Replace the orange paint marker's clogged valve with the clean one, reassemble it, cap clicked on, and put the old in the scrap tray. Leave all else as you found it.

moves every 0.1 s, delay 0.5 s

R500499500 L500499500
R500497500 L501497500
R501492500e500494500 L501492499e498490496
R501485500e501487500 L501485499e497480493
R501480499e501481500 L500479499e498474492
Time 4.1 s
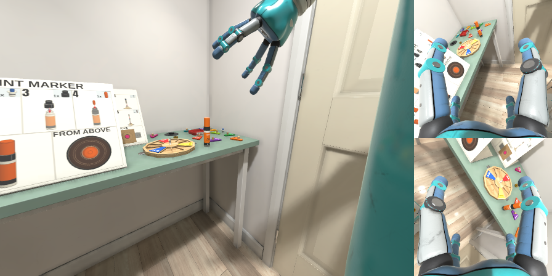C515 R520481336436569535556510582126t500427623i572500623m500572623r428500623e625462317 L437488268545534582587462468126t500573623i573500623m500427623r427500623e395522177 E455515

R501476498e499482503 L500476499e498472494
R500471499e497486506 L500472500e497469497
R500474500e497486506 L500474500e498472497
R500476500e498485505 L501476500e499474497
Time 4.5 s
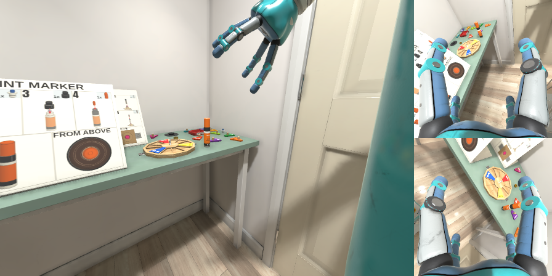C515 R520480336436568535556510582126t500427623i572500623m500572623r428500623e625462317 L437488268545534582587462468126t500573623i573500623m500427623r427500623e394520176 E455515

R500479499e499485503 L501479499e500477496
R500479499e499485503 L500479499e500477497
R500480499e499485503 L500480500e501479497
R500479500e499484503 L500479500e501478497
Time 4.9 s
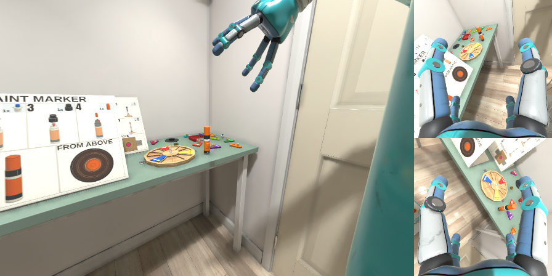C515 R520479336436568535556510582126t500427623i572500623m500572623r428500623e624464319 L436486268545534582587462468126t500573623i573500623m500427623r427500623e393517174 E455515

R501479500e499484502 L500478500e500477496
R501477500e498484503 L500477499e499475497
R500477500e498485504 L501478499e499477498
R500479500e498486504 L501480500e500479498
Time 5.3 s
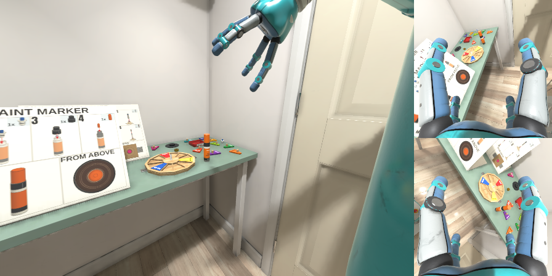C515 R520480336436568535556510582126t500427623i572500623m500572623r428500623e623466321 L436487268545534582587462468126t500573623i573500623m500427623r427500623e393516173 E455515

R500481499e498486503 L500480500e500479497
R500480499e498486503 L500480500e500478497
R500480499e497488505 L500480499e500478497
R500482500e497490505 L500482500e501479495
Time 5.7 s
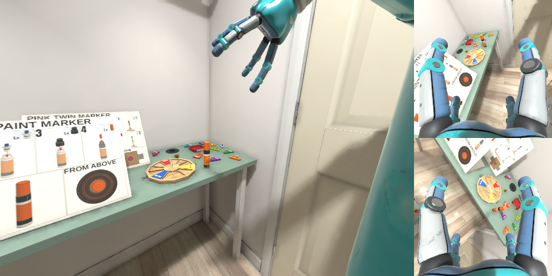C515 R520480336436568535556510582126t500427623i572500623m500572623r428500623e622468322 L436487268545534582587462468126t500573623i573500623m500427623r427500623e392514172 E455515

R501488500e497494505 L501488500e501483494
R501494499e497501505 L501494500e500491496
Re497504503
R500498500
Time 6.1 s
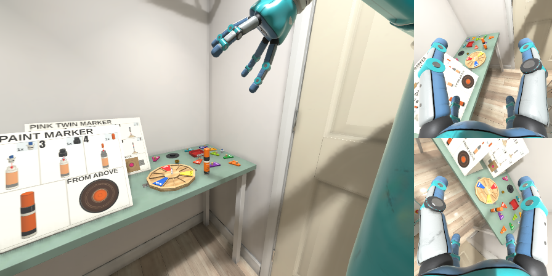C515 R520480336436568535556510582126t500427623i572500623m500572623r428500623e620471324 L436487268545534582587462468126t500573623i573500623m500427623r427500623e392514171 E455515

hold
hold
R498507502497497501500t500503500i497500500m500497500r503500500 L501500499500500503500t500497500i496500500m500504500r504500500
R495518505493494502500t500512500i489500500m500489500r511500500 L501502499500501506500t500488500i488500500m500512500r512500500
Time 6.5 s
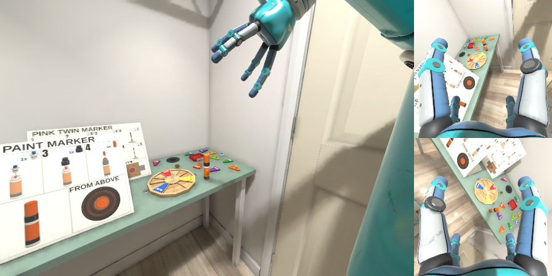C515 R520482336436568535556510582126t500427623i572500623m500572623r428500623e619476326 L436489268545534582587462468126t500573623i573500623m500427623r427500623e393514170 E455515

R491533507487491504500i488500500m500488500r512500500 L501505499500502509500t500488500i488500500m500512500r512500500
R487545507484488507500t500510499i489500499m500489499r511500499 L501507499500502512500t500490500i489500500m500511500r511500500
R483554504483486509500t500507499i490500499m500490499r510500499 L502509499499503516500t500493500i489500500m500511500r511500500
R479557499483486510500t500506500i489500500m500489500r511500500 L502511499499504519500t500494500i489500500m500511500r511500500
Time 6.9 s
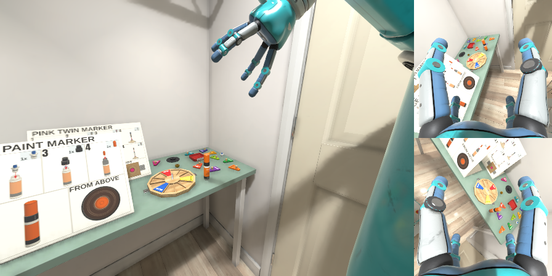C515 R519483337435569533554511583126t500428623i572500623m500572623r428500623e620477326 L436489268545535582587463468126t500572623i572500623m500428623r428500623e392514170 E455515

R476556492484487512500t500505500i488500500m500488500r512500500 L502513499498505521500t500495500i489500500m500511500r511500500
R474554486486488512500t500505500i488500500m500488500r512500500 L502515499498506522500t500495500i489500500m500511500r511500500
R473552479488489512500t500507500i495500500m500495500r505500500 L503514499497507523500t500493500i489500500m500511500r511500500
R472549474489491511500t500508500i495500500m500495500r505500500 L503514499497508522500t500492500i488500500m500512500r512500500
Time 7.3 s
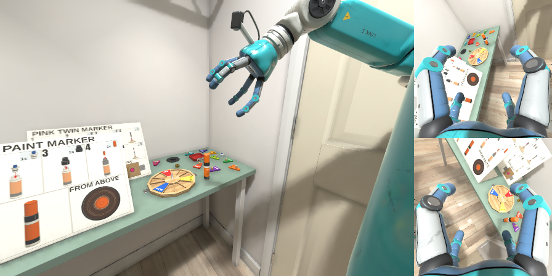C515 R514502339426567506538534586102t500441623i557500623m500557623r443500623e621488324 L437493268540543581591479466103t500559624i558500624m500442624r442500624e391511170 E455515

R472546469491492510500t500509500i497500500m500497500r503500500 L502514498496509522500t500491500i490500500m500510500r510500500
R472543464492492510500t500500501i495500500m500495500r505500500 L502515498496509521500t500491500i495500500m500505500r505500500
R473539460493493509500t500511499i478500496m500478496r522500496 L503515499495509521500t500491500i496500500m500504500r504500500
R474536457493493508500t500502500i497500500m500497500r503500500 L503515499494510521500t500497499i493500498m500507498r507500498
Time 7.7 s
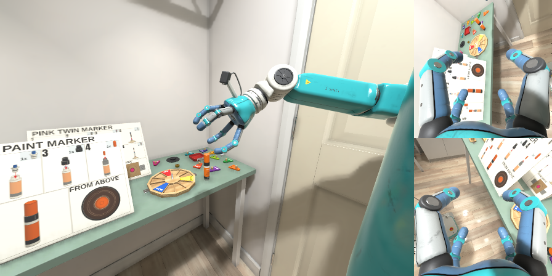C515 R502525333417551479515557581083t500448623i545500623m500545623r455500623e615509324 L437500267531557576590507458083t500552624i545500624m500455624r455500624e389505172 E455515

R474532454494493508500t500514498i486500497m500486497r514500497 L503514499494511520500t500488497i480500494m500520494r520500494
R475529451495494508500t500499500i510500501m500510501r490500501 L503515499494511519500t500497499i497500499m500503499r503500499
R477526448497494507500 L503515499493512519500t500489498i491500497m500509497r509500497
R479524446497494506500 L503514498492513519500t500501502i510500503m500490503r490500503
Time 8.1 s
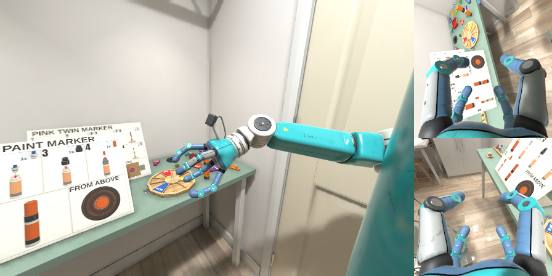C515 R490543319413535464496568573070t500455624i538500623m500538623r462500623e605531316 L438507267520570569577532445064t500541624i536500624m500464624r464500624e387500177 E455515

R481520445497494506500 L503514499492513518500t500502501i509500502m500491502r491500502
R483518443498493506500 L502515499491512517500t500504501
R485515441499493506500 L502514499491512516500
R487514442500493505500 L503512499491512515500
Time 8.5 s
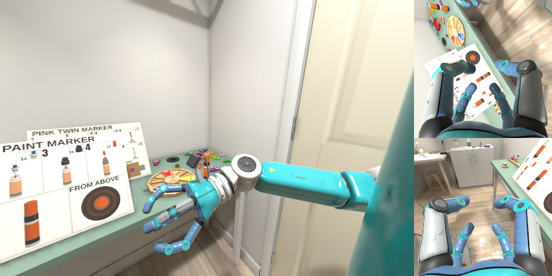C515 R479556298414521453482572567062t500461623i536500622m500536622r464500622e595545305 L438515266509580559555545430046t500533622i526500621m500474621r474500621e387495185 E455515

R486516447500494504500 L503510499493510512500
R485518456500496503500 L502508499494508509500
R486518471500498502500 L501506499495506506500
R490515486 L501504500497504504500
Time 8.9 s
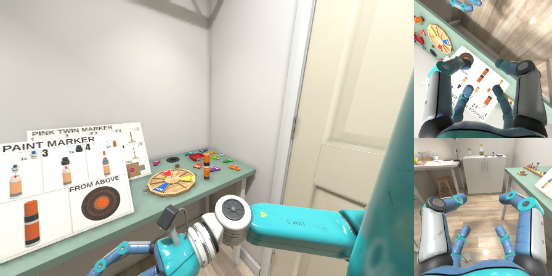C515 R471565274417512445469572562069t500459623i541500623m500541623r459500623e587553292 L439522266498588548529546416055t500535623i534500623m500466623r466500623e388491193 E455515

R495508495
hold
hold
hold
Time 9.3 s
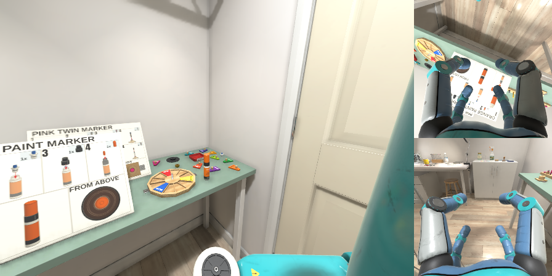C515 R465573255420508440462570560069t500459623i541500623m500541623r459500623e579558283 L439526265490591540511541409056t500535623i535500623m500465623r465500623e389489199 E455515

R500499500
hold
L501498499
hold
hold
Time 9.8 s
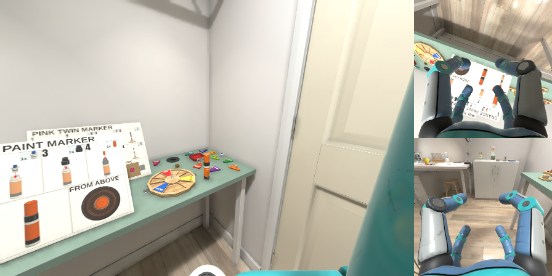C515 R463575254420508440462570560069t500459623i541500623m500541623r459500623e577558281 L439527265490591540509540409056t500535623i535500623m500465623r465500623e390489200 E455515

hold
E507503
E528514
E558529
E592546
E621560
E641570
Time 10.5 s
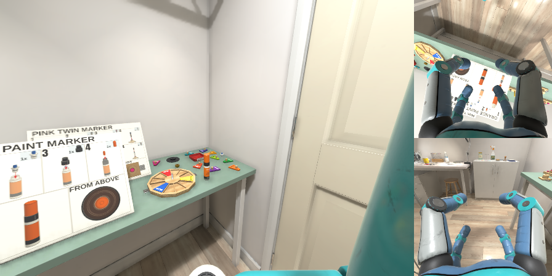C515 R463575254420508440462570560069t500459623i541500623m500541623r459500623e577558281 L440526266490591540509540409056t500535623i535500623m500465623r465500623e389488200 E455515

E649574
E646572
E630564
E603551
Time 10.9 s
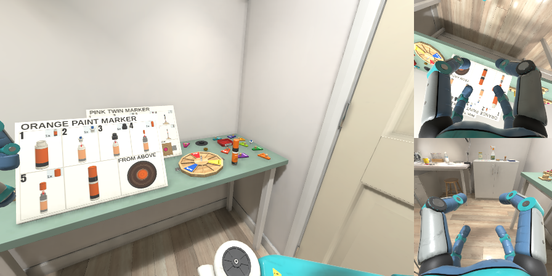C525 R474572267405508469483570569069t500459623i541500623m500541623r459500623e590555255 L455523285503591541479540411056t500535623i535500623m500465623r465500623e386485239 E474524

E568534
hold
hold
hold
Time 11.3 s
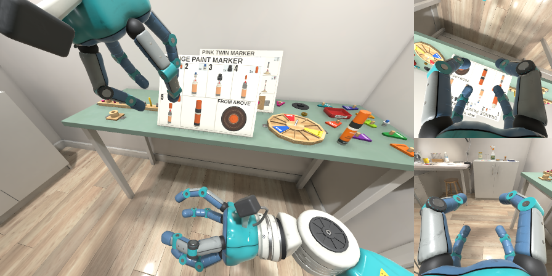C542 R501566280405508530526570566069t500459623i541500623m500541623r459500623e589549203 L496517306526591531431540440056t500535623i535500623m500465623r465500623e414479308 E509542

hold
hold
hold
hold
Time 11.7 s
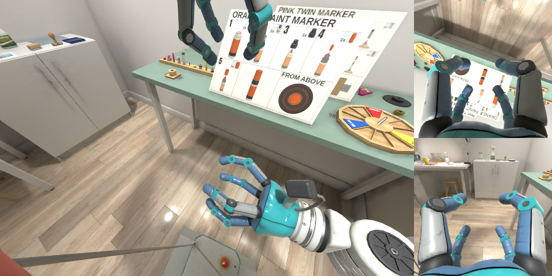C549 R512563281414508551541570558069t500459623i541500623m500541623r459500623e580547186 L514515307533591525419540457056t500535623i535500623m500465623r465500623e434477328 E523549

B501500498
B505500493
B510500484
L500499501 B514500474
R501499500 B519499467
L501499500 B524498461
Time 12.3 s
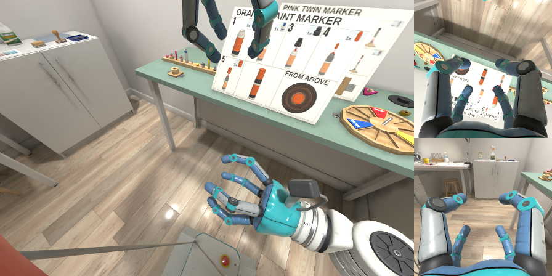C549 R513563281415508551541570558069t500459623i541500623m500541623r459500623e580547186 L514515307533591524419540457056t500535623i535500623m500465623r465500623e434477329 E523549

B529497456
B533496451
B537495447
B541494446
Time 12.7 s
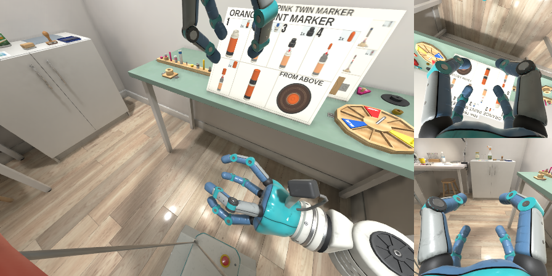C549 R513563281415508551541570558069t500459623i541500623m500541623r459500623e580547186 L514515307533591524419541457056t500535623i535500623m500465623r465500623e436477331 E523549

L501499500500501501500 B544492445
B546492442
L500499500500500500500 B549490440
B551489440
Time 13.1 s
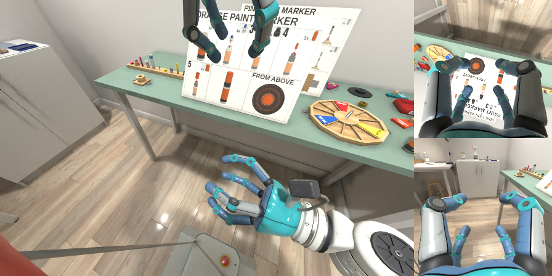C549 R513563281415508551541570558069t500459623i541500623m500541623r459500623e580547186 L514515307533591524419541457056t500535623i535500623m500465623r465500623e438477332 E523549

R501499500 L501499500 B552487437
B553486435
B554484435
B556482436
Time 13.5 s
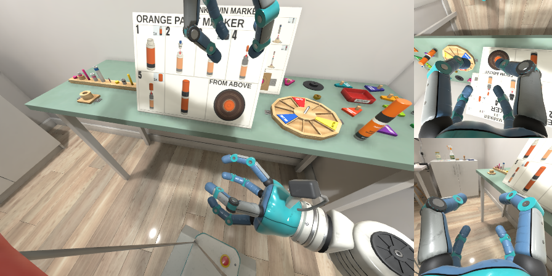C549 R513563281415508551541570558069t500459623i541500623m500541623r459500623e581547186 L514515307532591524418540458056t500535623i535500623m500465623r465500623e439477333 E523549

B557481436
B556479437
B555478439
B553477444
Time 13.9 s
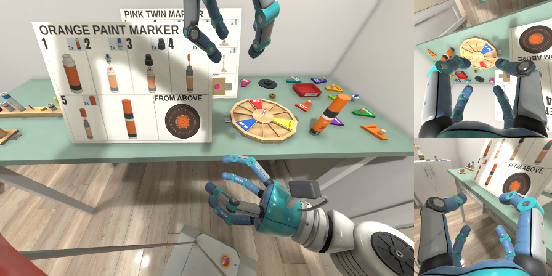C549 R513563281415508551541570558069t500459623i541500623m500541623r459500623e581547186 L514515307533591524419540458056t500535623i535500623m500465623r465500623e440477333 E523549

B551476447
B548475451
B544473457
B540472463
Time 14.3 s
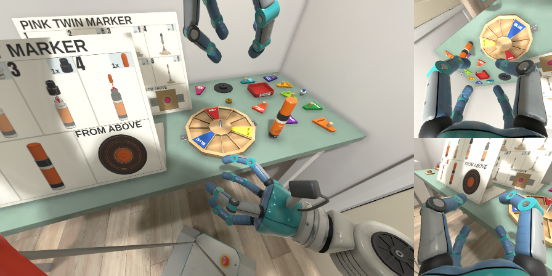C549 R513563281415508551541570558069t500459623i541500623m500541623r459500623e581547186 L514515307533591524419540458056t500535623i535500623m500465623r465500623e439477333 E523549

B536471468
B531470475
B526469482
B521468489
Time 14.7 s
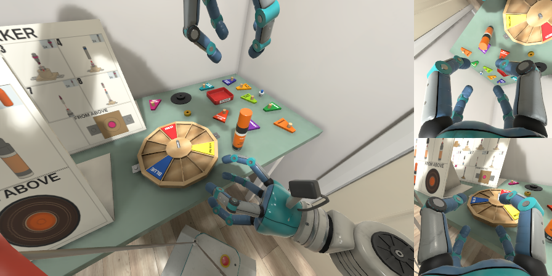C549 R513563281415508551541570558069t500459623i541500623m500541623r459500623e581546186 L514515307533591524419540458056t500535623i535500623m500465623r465500623e438477332 E523549

B516467497
B511466505
L498498498 B505465512
hold
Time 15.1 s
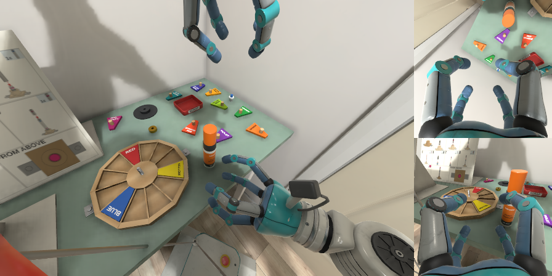C549 R513563281415508551541570558069t500459623i541500623m500541623r459500623e580546185 L514515307533591524419540458056t500535623i535500623m500465623r465500623e437477331 E523549

hold
hold
hold
B499500499
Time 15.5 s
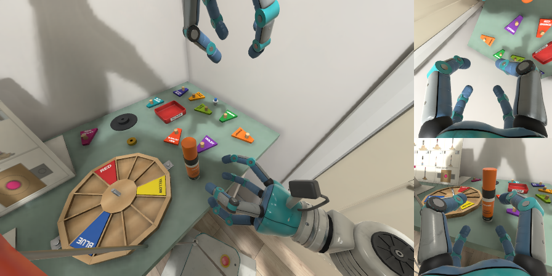C549 R513563280415508551541571558069t500459623i541500623m500541623r459500623e581546186 L514515307532591524419540458056t500535623i535500623m500465623r465500623e434477328 E523549

B492500494
B477501481
B462502464
B451504445
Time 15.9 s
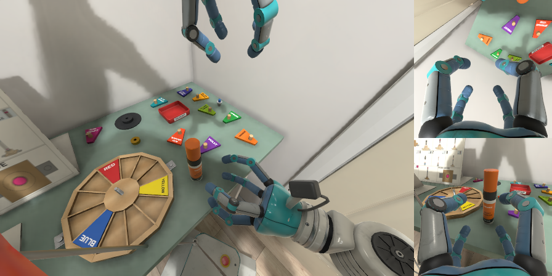C549 R513563281415508551541570558069t500459623i541500623m500541623r459500623e580546185 L514515307533591524419540458056t500535623i535500623m500465623r465500623e434477329 E523549

R500498498 L500498498 B444503443
B441503439
B442503438
B447502442
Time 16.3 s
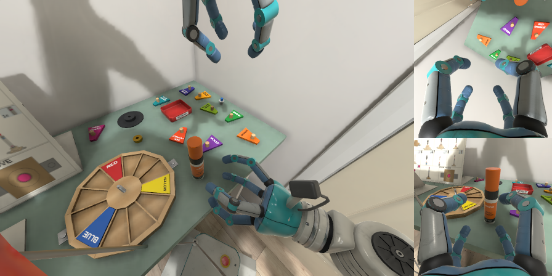C549 R513563280414508551541571558069t500459623i541500623m500541623r459500623e578546181 L514515307532592524419540458056t500535623i535500623m500465623r465500623e435477326 E523549

B457500449
B470500459
L501500502 B486500472
B502500478
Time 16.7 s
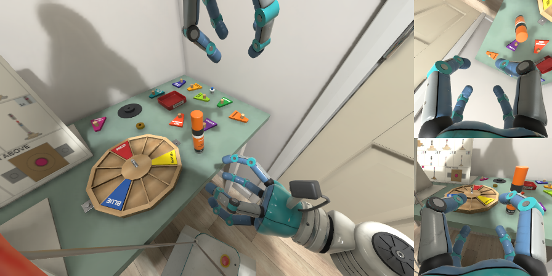C549 R513563280415508551541570558069t500459623i541500623m500541623r459500623e579546181 L514515307533591524419540458056t500535623i535500623m500465623r465500623e435477327 E523549

B518500476
B533500469
B546500462
B554500453
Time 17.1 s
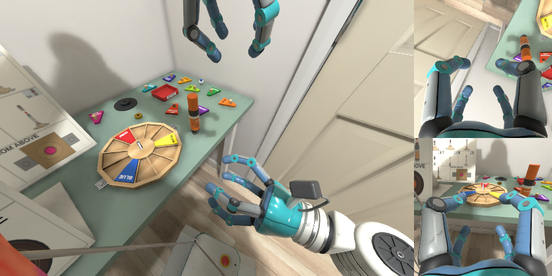C549 R513563281415508551541570558069t500459623i541500623m500541623r459500623e580547185 L514514307533591525419540458056t500535623i535500623m500465623r465500623e436477330 E523549

B559499446
B559498445
B555497452
B546496464
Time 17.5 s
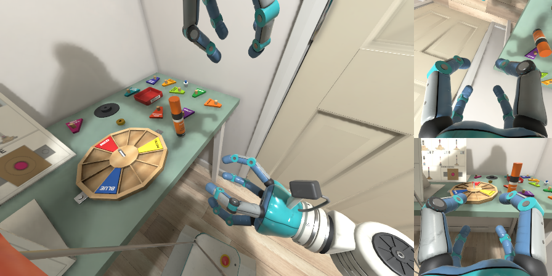C549 R513563281415508551541570558069t500459623i541500623m500541623r459500623e581547187 L514514307533591525419540458056t500535623i535500623m500465623r465500623e438477333 E523549

B534495480
B519494499
L498497497 B507493518
B501493524
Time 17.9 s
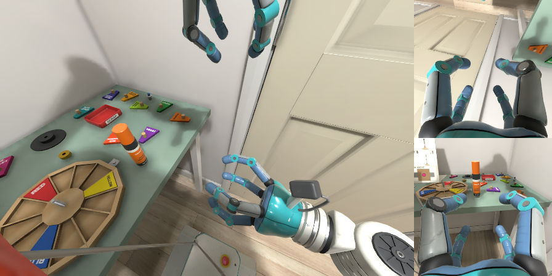C549 R513563280415508551541570558069t500459623i541500623m500541623r459500623e581546186 L514515307533591524419540458056t500535623i535500623m500465623r465500623e438477332 E523549

L498498498 B501494529
R500500501 B501495540
B502495554
B503496562
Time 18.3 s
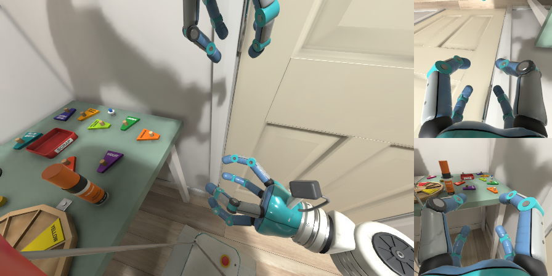C549 R513563280414508551541571558069t500459623i541500623m500541623r459500623e580546185 L514515307532592524419540458056t500535623i535500623m500465623r465500623e433476327 E523549

R499498499 L499499498 B503498568
B503500575
L499499500 B504501578
B505503577
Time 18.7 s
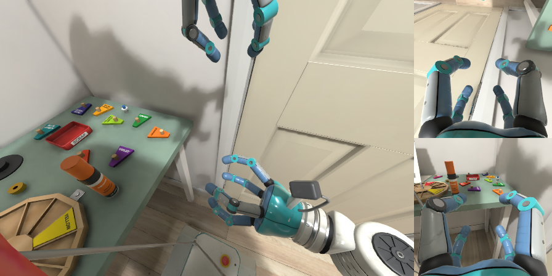C549 R513563280415508551541571558069t500459623i541500623m500541623r459500623e581546187 L514515307532591524419540458056t500535623i535500623m500465623r465500623e432477327 E523549

B504505573
B504506566
B504508556
R500499500 B503510543
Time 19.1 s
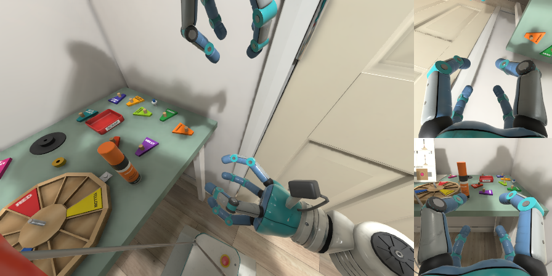C549 R513563281415508551541570558069t500459623i541500623m500541623r459500623e582547188 L514515307533591524419540458056t500535623i535500623m500465623r465500623e431477327 E523549

B502511529
B501512516
R501499498 L501498498
hold
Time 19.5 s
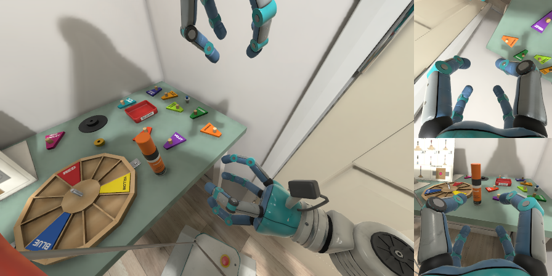C549 R513563281415508551541570558069t500459623i541500623m500541623r459500623e581547187 L514515307533591524419540458056t500535623i535500623m500465623r465500623e432477328 E523549

L500499500
hold
hold
R499498499
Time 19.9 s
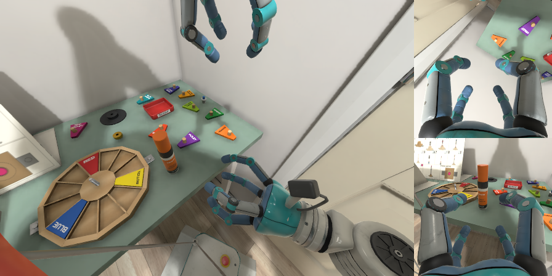C549 R513563281415508551541570558069t500459623i541500623m500541623r459500623e580546185 L514515307533591524419540458056t500535623i535500623m500465623r465500623e434477328 E523549

hold
hold
hold
hold
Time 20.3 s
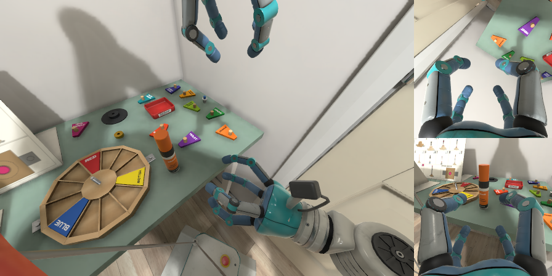C549 R513563280415508551541571558069t500459623i541500623m500541623r459500623e580546185 L514515307533591524419540458056t500535623i535500623m500465623r465500623e434477328 E523549

R492500504 B500500500
R483503510
R472505516500501500500
R467507521
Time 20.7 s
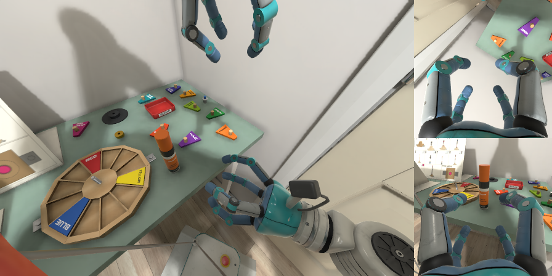C549 R513563281415508551541570558069t500459623i541500623m500541623r459500623e580546185 L514515307533591524419540458056t500535623i535500623m500465623r465500623e434477329 E523549

R472505519
R480503512500501499500
R490501505
hold
